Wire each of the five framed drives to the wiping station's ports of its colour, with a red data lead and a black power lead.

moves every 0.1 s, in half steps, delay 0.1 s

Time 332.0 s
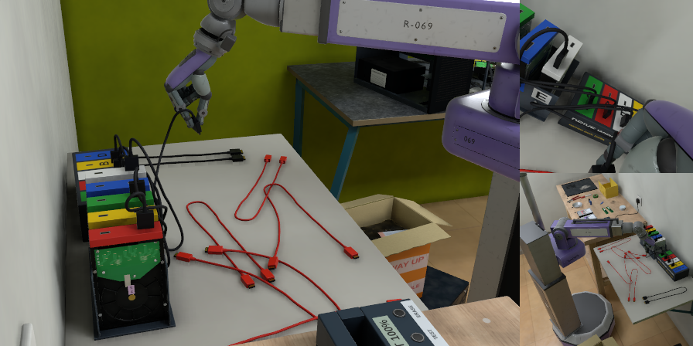C526 R473607516522598501403522495000t508541622i517556621m507533570r492528564l483531556e514553514

R524564588509510491500
R527568585507510492500t510524490
R528574579507510492500
R531578576507510492500
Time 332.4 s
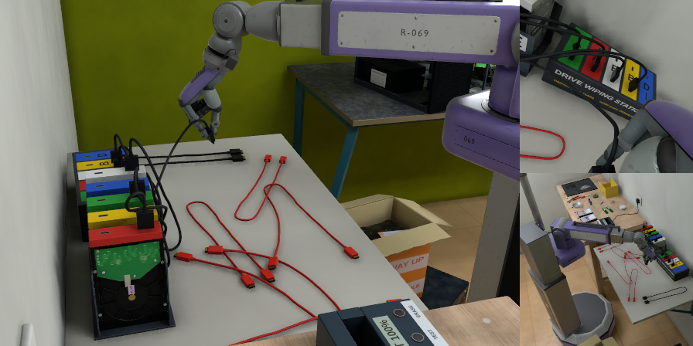C526 R478620533528596504404528502000t508540622i517556621m507533570r492528564l483531556e515562526

R533582566506508493500
R534586557504506494500
R529580542
R524572528504500498500
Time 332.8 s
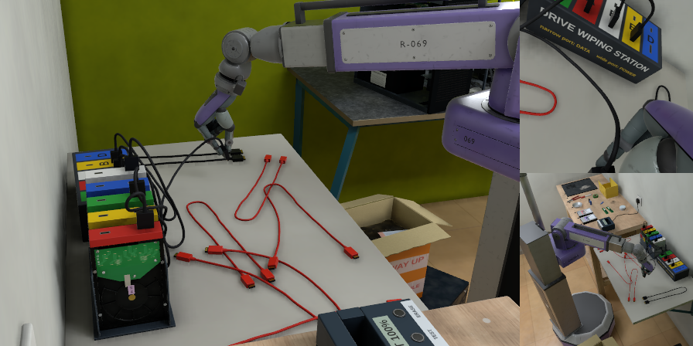C526 R484634546533594504406532508000t508540622i517555621m507533570r492528564l483531556e517575535

R518558514
R510546506
R503526501
Rt510525489i504480492
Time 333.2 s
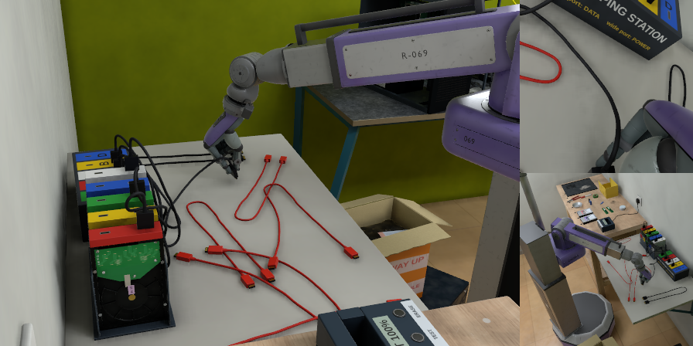C526 R489649551534594506406533509000t508540622i517555621m507533570r492528564l483531556e519586538

hold
hold
R499500498t510522491i503484494m500500501r500501500l500500502
R496502497t509506497i501497499m500500506r500501505
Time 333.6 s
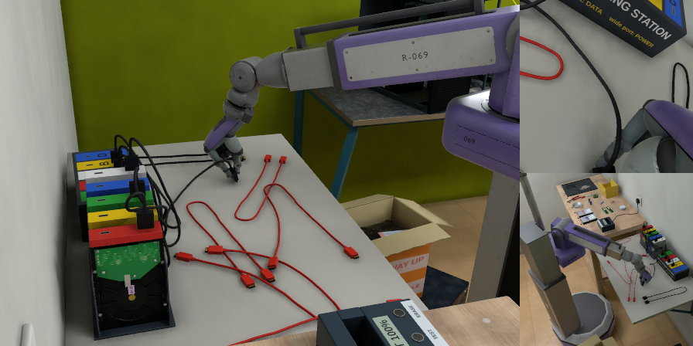C526 R489650551534594506406533509000t507540622i517555621m506533570r492528564l483531556e519587538

R496502495t508488500i498513502m500502512r499503508l500500508
R494502496t508481500i498518502m500503514r499502510l500500509
R493500494t507481500i497519501r499501506
R491498495t502488499m500502506r500501503
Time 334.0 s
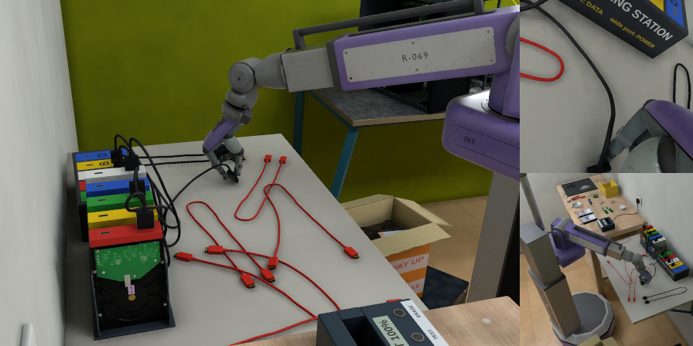C526 R488651551534594506406533509000t512535622i517561622m506534578r492530570l483531561e519587538

R488496503t500496500i499503500m500501502r500501502l500501502
R485494511t499500500i500499500m500500501r500500502l500501502
R486486522l500501502
R487480524502504499500r500500501l500501502
